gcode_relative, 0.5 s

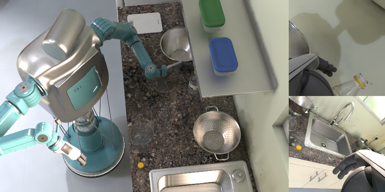R 361 -299 1186, 0 0 -100, 98 18 0, 56, tips 15 11 124, 24 82 125, 6 82 125. L 460 461 1071, 100 7 1, 7 -100 4, 96, tips 15 13 123, 21 -106 124, 4 -106 125. Camera 946 -515 2658, -32 38 -86, 77 63 -1

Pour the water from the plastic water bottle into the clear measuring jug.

T1 G91 G1 X0.0 Y0.0 Z0.0 A0.0 B0.0 C0.0 S55.5
T2 G91 G1 X-48.2 Y-3.1 Z78.1
